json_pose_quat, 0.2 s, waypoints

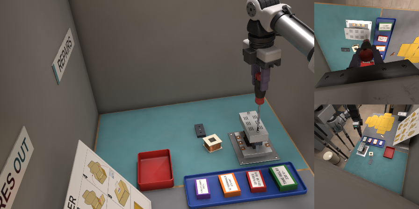R 565 -24 279, 0 -1 -100, -28 96 -1, 31. Base. Camera 846 821 785, 2 -85 -53, -99 6 -13
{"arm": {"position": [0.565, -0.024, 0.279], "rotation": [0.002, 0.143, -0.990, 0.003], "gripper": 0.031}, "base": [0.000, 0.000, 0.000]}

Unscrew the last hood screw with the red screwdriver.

{"arm": {"position": [0.566, -0.024, 0.280], "rotation": [-0.001, -0.136, -0.991, 0.004], "gripper": 0.022}}
